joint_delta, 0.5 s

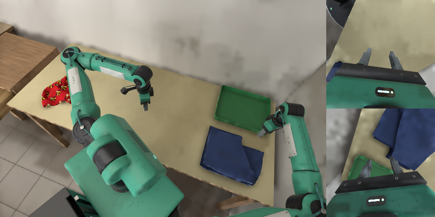R joints 94 36 -90 72 -88 94 -29, 716 -262 186, -1 0 -100, -91 42 1, 55. L joints 104 69 -88 139 105 -96 35, 372 276 230, 0 -1 -100, 58 82 0, 55. Torso joints 594. Base. Camera 40 -150 1006, 41 37 -84, 71 -71 4

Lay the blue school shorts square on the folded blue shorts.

R492445498434495491685500 L500499500500500500500500 B500500500
